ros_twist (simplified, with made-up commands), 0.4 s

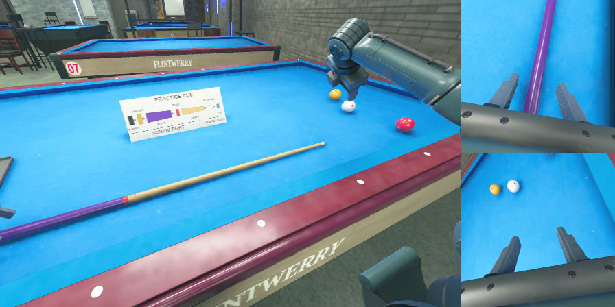R 516 -600 225, 32 -65 -69, -90 3 -44, 60. L 535 318 45, 0 -62 -79, -100 -1 0, 62. Base. Head -24 36. Camera 109 -35 415, 74 -33 -59, -41 -91 0

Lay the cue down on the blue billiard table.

right_twist: {linear: {x: 0.000, y: 0.000, z: 0.000}, angular: {x: 0.00, y: 0.00, z: 0.00}}
right_gripper: {position: 0.060}
left_twist: {linear: {x: -0.063, y: 0.023, z: 0.162}, angular: {x: 0.00, y: 0.00, z: 0.00}}
left_gripper: {position: 0.062}
cmd_vel: {linear: {x: 0.000, y: 0.000}, angular: {z: 0.000}}
head: {pan: 0.00, tilt: 0.00}
